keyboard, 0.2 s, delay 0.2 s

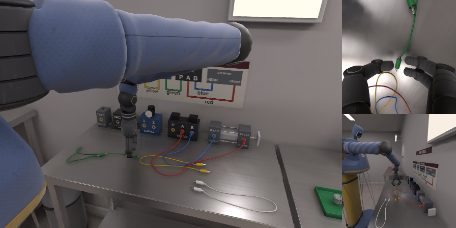R -177 609 875, -1 100 0, -8 0 100, 23, tips 0 -23 158, 15 22 160, -15 22 160. Base. Camera 636, 1 43 90, 100 -1 0

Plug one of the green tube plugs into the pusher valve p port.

> a1 f9 q1
